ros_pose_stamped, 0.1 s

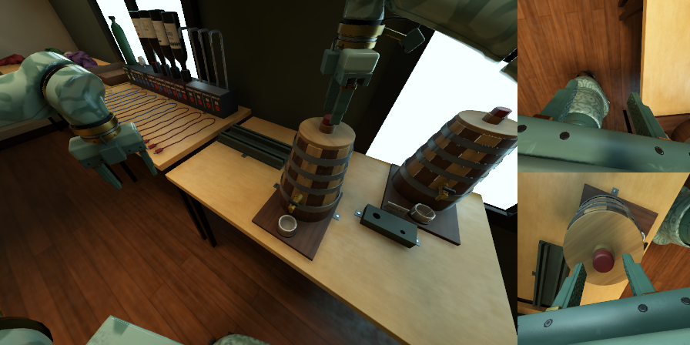R 587 -46 337, 0 1 -100, -98 -21 0, 52. L 394 388 208, 0 -1 -100, 77 -64 1, 70. Base. Head 15 45. Camera 188 21 515, 68 18 -71, 25 -97 0
right_pose: {position: {x: 0.5871, y: -0.0456, z: 0.3365}, orientation: {x: -0.778, y: 0.629, z: 0.002, w: 0.004}}
right_gripper: {position: 0.0520}
left_pose: {position: {x: 0.3941, y: 0.3884, z: 0.2079}, orientation: {x: 0.906, y: 0.422, z: -0.001, w: 0.005}}
left_gripper: {position: 0.0703}
base: {forward: 0.0000, left: 0.0000, turn_left: 0.000}
head: {pan: 0.255, tilt: 0.788}

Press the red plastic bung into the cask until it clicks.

right_pose: {position: {x: 0.5696, y: -0.0747, z: 0.3527}, orientation: {x: -0.777, y: 0.629, z: 0.001, w: 0.005}}
right_gripper: {position: 0.0535}
left_pose: {position: {x: 0.3939, y: 0.3885, z: 0.2078}, orientation: {x: 0.906, y: 0.422, z: -0.001, w: 0.005}}
